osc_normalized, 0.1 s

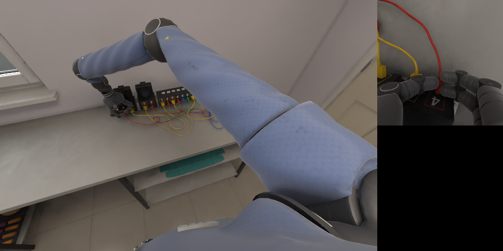R 917 150 39, 11 -15 -98, -10 98 -16, 1, tips 0 -14 159, 15 9 159, -15 11 161. Base. Head -19 49. Camera 133 -26 709, 62 -21 -76, -32 -95 0

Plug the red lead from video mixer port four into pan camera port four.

[0.000, 0.000, 0.000, 0.000, 0.000, 0.000, 1.00, 0.000, -0.059, 0.038, 0.000, 0.055, 0.023, 0.000, 0.056, 0.026, 0.000, 0.000, 0.000, 0.000, 0.000]
